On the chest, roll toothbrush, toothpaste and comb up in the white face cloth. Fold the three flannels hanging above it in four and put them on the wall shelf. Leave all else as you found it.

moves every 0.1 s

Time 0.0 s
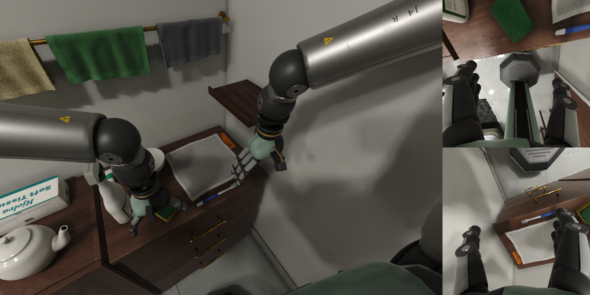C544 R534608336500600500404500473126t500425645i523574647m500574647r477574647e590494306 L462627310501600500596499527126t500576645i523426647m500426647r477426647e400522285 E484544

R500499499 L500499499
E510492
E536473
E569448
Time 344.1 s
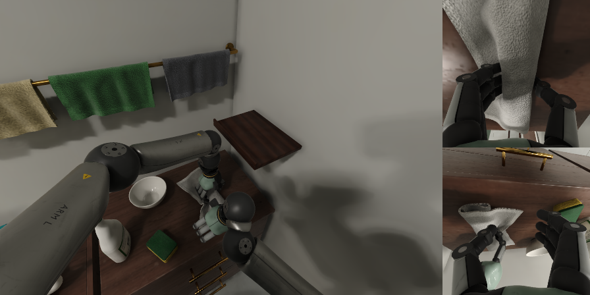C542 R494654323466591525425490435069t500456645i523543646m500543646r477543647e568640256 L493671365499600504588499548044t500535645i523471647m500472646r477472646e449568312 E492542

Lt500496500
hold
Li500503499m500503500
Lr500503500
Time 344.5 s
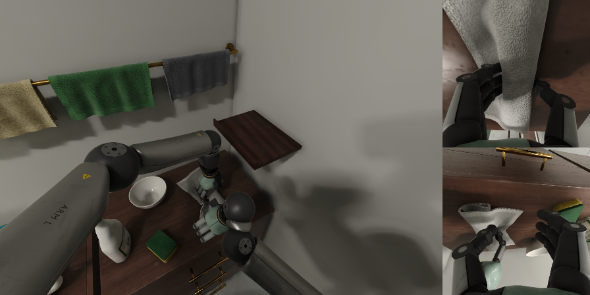C542 R494654323466591525425490435069t500456645i523543646m500543646r477543647e568640256 L493671365499600504588499548044t500534645i523472647m500473646r477472646e449568312 E492542

hold
hold
Li500503500
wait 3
Lt500496499
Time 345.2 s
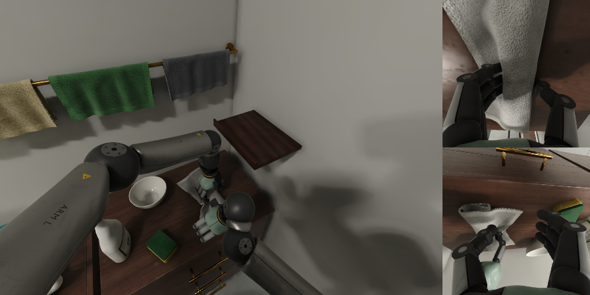C542 R494654323466591525425490435069t500456645i523543646m500543646r477543647e568640256 L493671365499600504588499548044t500534645i523472647m500473647r477473646e449568312 E492542

hold
hold
hold
Li500496501m500496501r500496501
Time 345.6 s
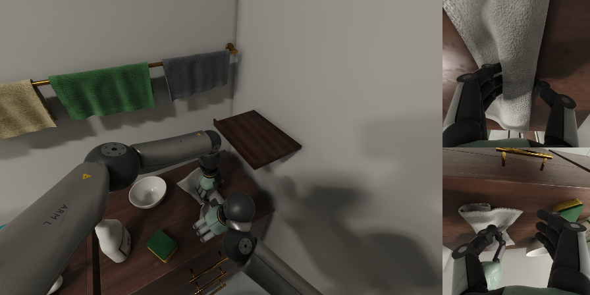C542 R494654323466591525425490435069t500456645i523543646m500543646r477543647e568640256 L493671365499600504588499548043t500534644i523472647m500473647r477473647e449568312 E492542

hold
hold
Li500496501m500496501r500496501
hold
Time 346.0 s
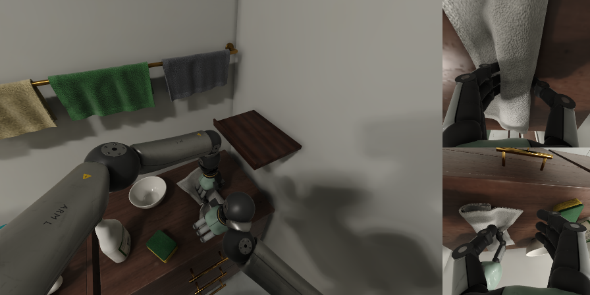C542 R494654323466591525425489435069t500456645i523543646m500543646r477543647e568640256 L493671365499600504588499548047t500532644i523467648m500468648r477468648e449568312 E492542

Li500496500m500496500r500496500
Li500496500m500496500r500496500
Li500496500
Li500496500m500496500r500496500
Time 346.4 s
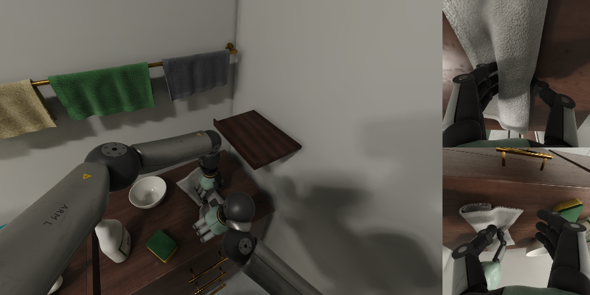C542 R494654323466591525425489435069t500456645i523543646m500543646r477543647e568640256 L493671365499600504588499548050t500531644i523462648m500464648r477465648e449568312 E492542

Li500496500m500496500
Li500496500r500496500
Li500496500m500496500r500496500
Li500496500m500496500
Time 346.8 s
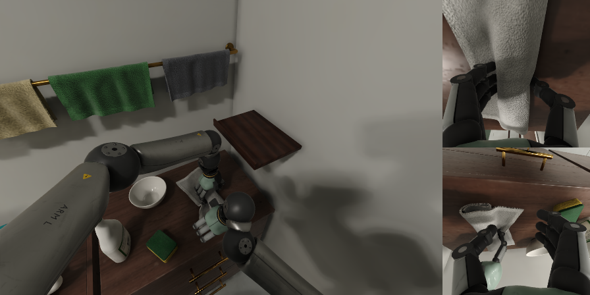C542 R494654323466591525425489435069t500456645i523543646m500543646r477543647e568640256 L493671365499600504588499548054t500531644i523458648m500460648r477461648e449568312 E492542

Li500496500m500496500r500496500
Li500496500m500496500r500496500
Li500496500m500496500
Li500496500m500496500r500496500
Li500496500m500496500r500496500
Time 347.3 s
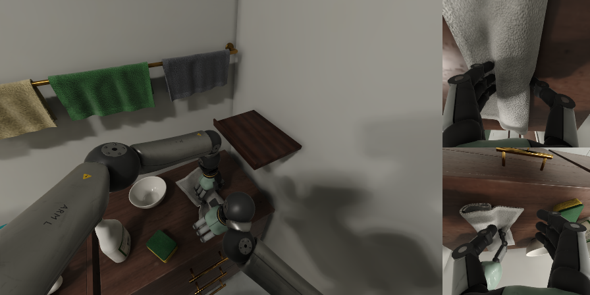C542 R494654323466591525425489435069t500456645i523543646m500543646r477543647e568640256 L493671365499600504588499548059t500531644i523452648m500454648r477456648e449568312 E492542

Li500496500m500496500
Li500496500m500496500r500496500
Li500496500m500496500r500496500
Li500496500m500496500r500496500
Li500496500m500496500r500496500
Li500496500m500496500r500496500
Li500496500m500496500r500496500
Li500496499m500496499r500496499
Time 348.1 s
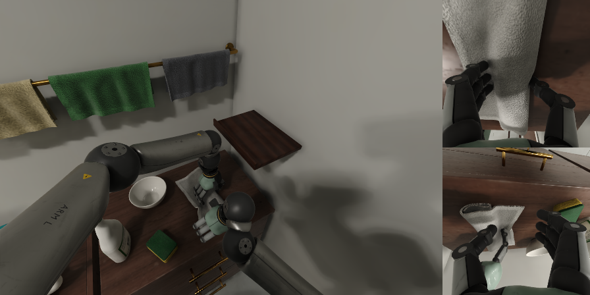C542 R494654323466591525425489435069t500456645i523543646m500543646r477543647e568640256 L493671365499600504588499548067t500531644i523444649m500446648r477449648e449568312 E492542

Li500496499m500496499r500496499
Li500496499m500496499r500496499
Li500496499m500496499
Li500496499r500498500
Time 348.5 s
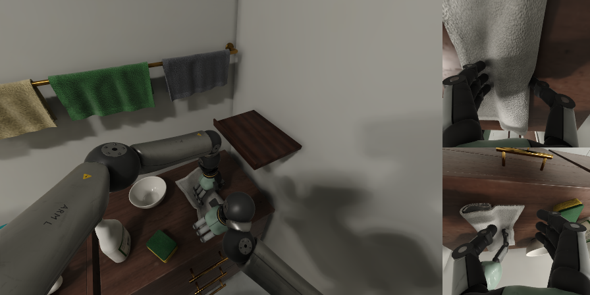C542 R494654323466591525425489435069t500456645i523543646m500543646r477543647e568640256 L493671365499600504588499548071t500531644i523439648m500442647r477445647e449568312 E492542

hold
Lr500499500
Li500497500m500498500r500497500
hold
L500498498m500498500
Li500497500m500498500r500497500
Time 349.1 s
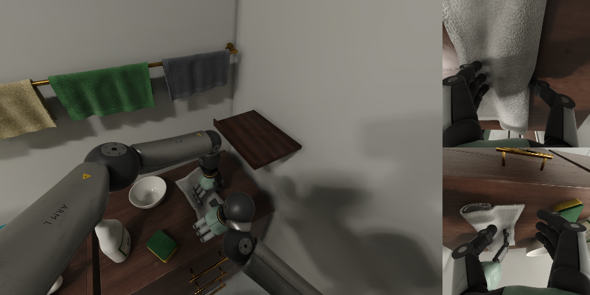C542 R494654323466591525425489435069t500456645i523543646m500543646r477543647e568640256 L493671365499600504588499548074t500531644i523434647m500439647r477441647e449568312 E492542

Lm500498500
L499499499m500498500
Li500499500m500498500r500498500
Lm500498500r500498500
Lm500498500r500498500
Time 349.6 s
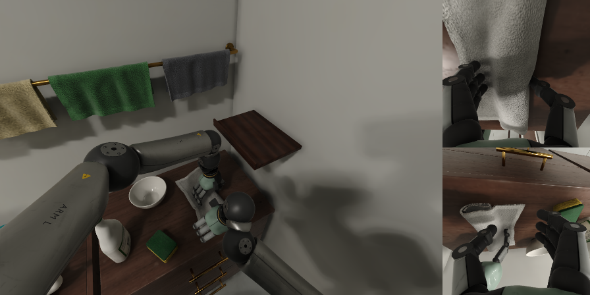C542 R494654323466591525425489435069t500456645i523543646m500543646r477543647e568640256 L493671365499600504588499548077t500531644i523431647m500436647r477438647e449568312 E492542

Lm500498500r500498500
Lm500498500r500498500
Lm500498500r500498500
Lm500498500r500498500
Lm500498500r500498500
Lr500498500
Lr500498500
Lr500498500
Lr500498500
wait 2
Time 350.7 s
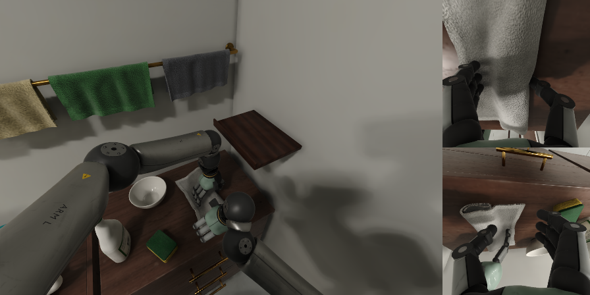C542 R494654322466591525425489435069t500456645i523543646m500543646r477543647e568640256 L493671365499600504588499548082t500531644i523431647m500431647r477431647e449568312 E492542

L500495499
L501490499
L501485499500500499500
L501483499501500498500
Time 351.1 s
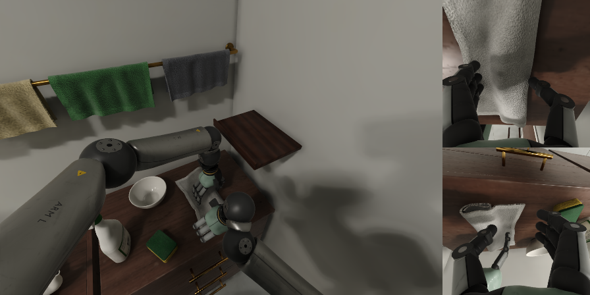C542 R494654323466591525425489435069t500456645i523543646m500543646r477543647e568640256 L494666365500600504588498548081t500531644i523431647m500431647r477431647e448566312 E492542

L501485500
L501488500
L501493499
hold
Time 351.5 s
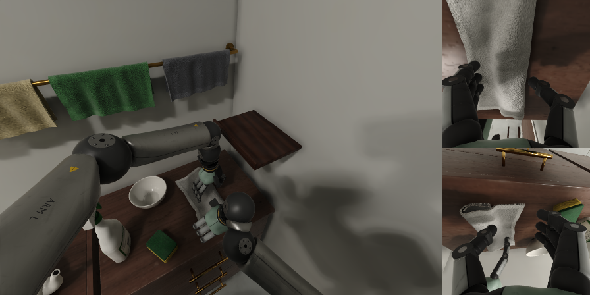C542 R494654323466591525425489435069t500456645i523543646m500543646r477543647e568640256 L494662365501600505588497548081t500531644i523431647m500431647r477431647e446563313 E492542

hold
hold
Lt500521501i500503500m500503500r500503500
Lt500517501i500507500m500507500r500507500
Lt500511501i500509500m500510500r500509500
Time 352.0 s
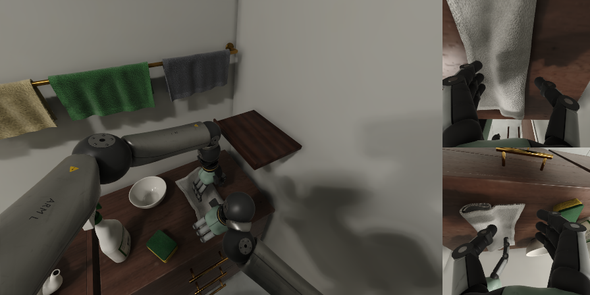C542 R494654323466591525425489435069t500456645i523543646m500543646r477543647e568640256 L494662366501600505588497548090t500542645i523435647m500435647r477435647e446563313 E492542

Li500510500m500510500r500510500
Lt500501500i500510500m500511500r500510500
Li500511500m500511500r500511500
Lt500513500i500511500m500511500r500511500
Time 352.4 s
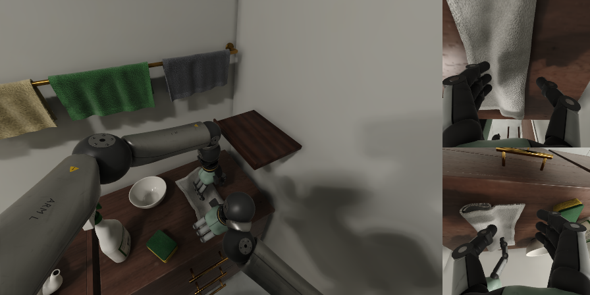C542 R494654323466591525425489435069t500456645i523543646m500543646r477543647e568640256 L494662366501600505588497548079t500546645i523449647m500450647r477449647e446563313 E492542

Li500511500m500511500r500511500
Li500511500m500511500r500511500
Lt500496500i500500499m500501500r500501500
Lt500496500i500500499m500501500r500500499
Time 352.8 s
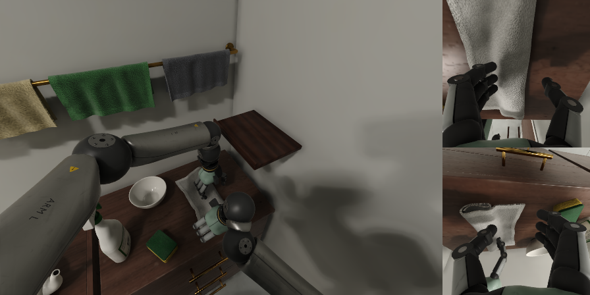C542 R494654323466591525425489435069t500456645i523543646m500543646r477543647e568640256 L494662366501600505588497548078t500555646i523457647m500458647r477458647e446563313 E492542

Lt500493500i500502500m500502500r500502500
Lt500492499i500505500m500504500r500505500
Lt500490499
Lt500494500
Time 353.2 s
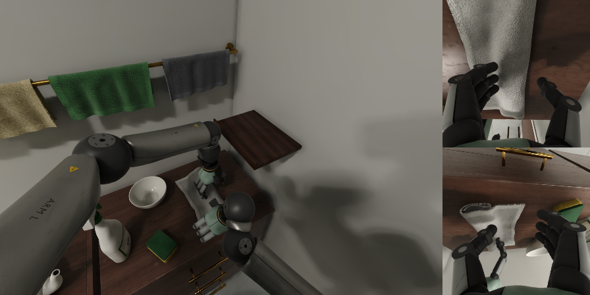C542 R494654323466591525425489435069t500456645i523543646m500543646r477543647e568640256 L494662366501600505588497548067t500546645i523461646m500461647r477461647e446563313 E492542

Lt500496500
Lt500495500
Lt500498500i500501500m500501500r500501500
Lt500493500i500505500m500504500r500504500
Lt500498500i500501500m500501500r500501500
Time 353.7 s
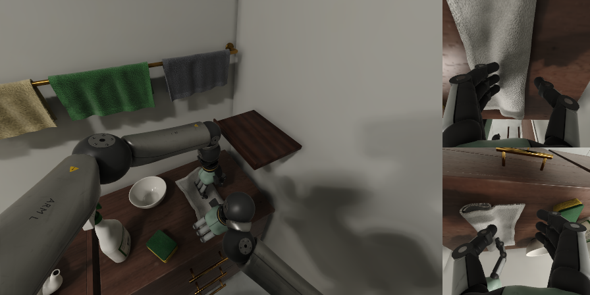C542 R494654323466591525425489435069t500456645i523543646m500543646r477543647e568640256 L494662366501600505588497548061t500541645i523463646m500463647r477463647e446563313 E492542

Lt500496500i500502500m500502500r500501500
Lt500500499i500498500m500498500r500498500
Lt500501500
Lt500501500
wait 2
L500501498
L499503498
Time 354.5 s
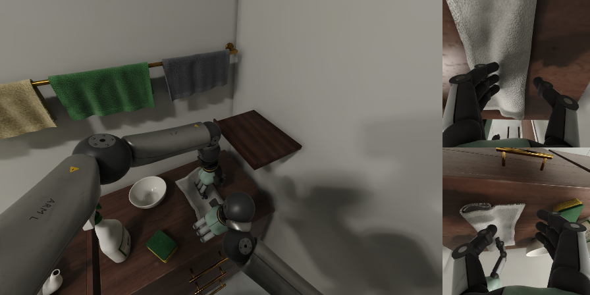C542 R494654323466591525425489435069t500456645i523543646m500543646r477543647e568640256 L494663365501600505588497548060t500540645i523462646m500462647r477462647e446563313 E492542

L499506499500500501500
L499509499499500501500
L499510498
L499510498500500501500
